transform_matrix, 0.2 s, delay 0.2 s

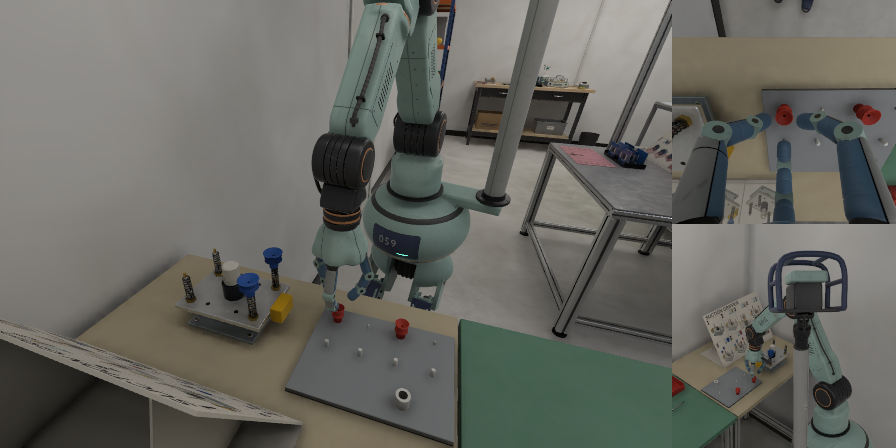R 450 50 73, 1 0 -100, 26 96 0, 34, tips 0 -25 146, 21 13 146, -21 12 146. Base. Camera 839 289 469, -74 -47 -48, -55 84 2
matrix: -0.964 0.264 0.010 0.450 0.264 0.964 -0.002 0.050 -0.011 0.000 -1.000 0.073; gripper: 0.034; thumb: 0.000 -0.025 0.146; index: 0.021 0.013 0.146; middle: -0.021 0.012 0.146
base: 0.000 0.000 0.000

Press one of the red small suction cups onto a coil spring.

matrix: -0.964 0.265 0.012 0.450 0.265 0.964 0.000 0.051 -0.011 0.003 -1.000 0.068; thumb: 0.000 -0.025 0.147; index: 0.022 0.013 0.146; middle: -0.022 0.013 0.146
